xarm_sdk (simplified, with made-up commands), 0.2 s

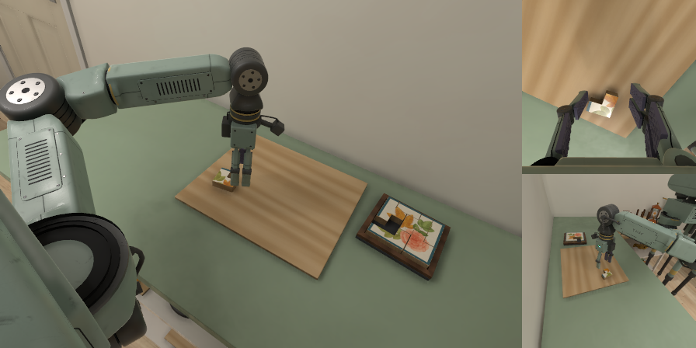R 642 140 73, 0 0 -100, -76 -65 0, 68. Base. Camera 219 -235 581, 59 44 -68, 66 -75 9
arm.set_servo_cartesian([641.7, 139.9, 72.8, -179.8, -0.1, -49.6])
arm.set_gripper_position(480)
base.move(0.0, 0.0, 0.0)

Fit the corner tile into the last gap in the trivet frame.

arm.set_servo_cartesian([631.7, 171.0, 66.8, -179.8, -0.1, -63.6])
base.move(-0.1, 0.0, 0.0)
